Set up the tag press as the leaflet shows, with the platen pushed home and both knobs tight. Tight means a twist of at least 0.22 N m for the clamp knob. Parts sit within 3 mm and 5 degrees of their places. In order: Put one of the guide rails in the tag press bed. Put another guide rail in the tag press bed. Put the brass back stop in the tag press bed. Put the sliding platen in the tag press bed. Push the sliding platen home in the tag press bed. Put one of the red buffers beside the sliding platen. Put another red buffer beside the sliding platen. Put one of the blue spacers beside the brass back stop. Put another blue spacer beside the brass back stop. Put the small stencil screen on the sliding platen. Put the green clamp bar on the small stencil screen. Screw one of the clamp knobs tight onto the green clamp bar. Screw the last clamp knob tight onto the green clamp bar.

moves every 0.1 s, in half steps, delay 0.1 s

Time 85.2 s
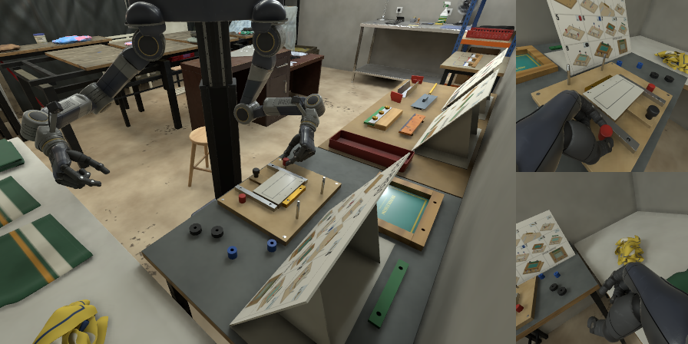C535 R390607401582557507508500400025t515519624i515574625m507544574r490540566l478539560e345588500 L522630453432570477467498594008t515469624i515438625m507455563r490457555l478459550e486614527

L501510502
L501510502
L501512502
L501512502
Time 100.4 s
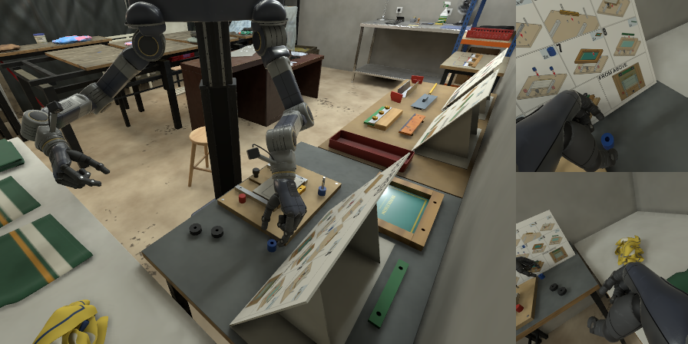C535 R390607401582557507508500400025t515519624i515574625m507544574r490540566l478539560e345589501 L506629368462588473443500582032t515486624i516421626m506457574r490460566l478461560e533601478

L502510503t500495500i499505500
L502522503
L499528503t500495500i499505500
L499530503t500496500i500506500
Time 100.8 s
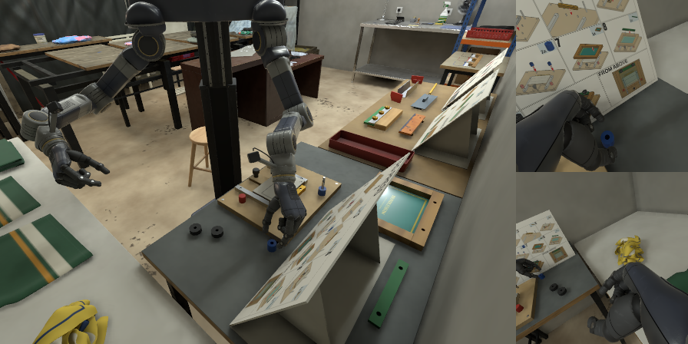C535 R390607401582557507508500400025t515519624i515574625m507544574r490540566l478539560e345589501 L506632368462588473443500582026t515482624i515425626m506457574r490460566l478461560e533601478

L501528502t500496500i500506500
L501522502t500496500i500506500
L501512502t500496500i500506500
Lt500495500i500506500
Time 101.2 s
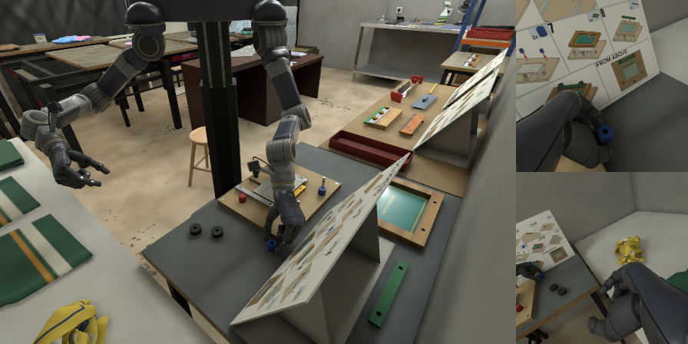C535 R390607401582557507508500400025t515519624i515574625m507544574r490540566l478539560e345589501 L506638368462588474443500582019t515478625i515431626m506457574r490460566l478461560e532602479

Lt500495500i500506500
Lt500495500i501507500
Lt500495500i501507500
Lt500498500
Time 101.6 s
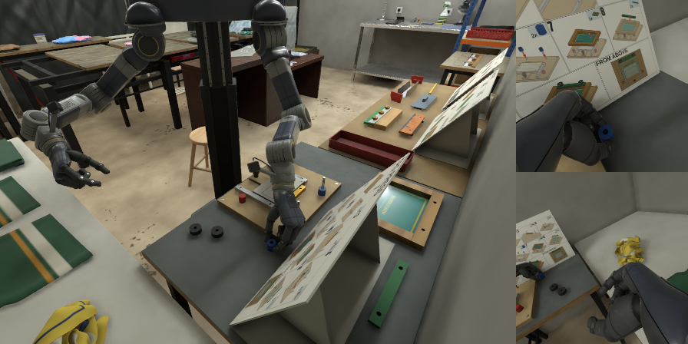C535 R390607401582557507508500400025t515519624i515574625m507544574r490540566l478539560e345589501 L506638368462588473443500582011t515473625i515438626m506457574r490460566l478461560e532602479

Lt501494499i501506498m500500499
Lt501488497i502511496m500500497r500500497l501500498
Lt501484495i502514494
Lm500500497r500500497l501500497
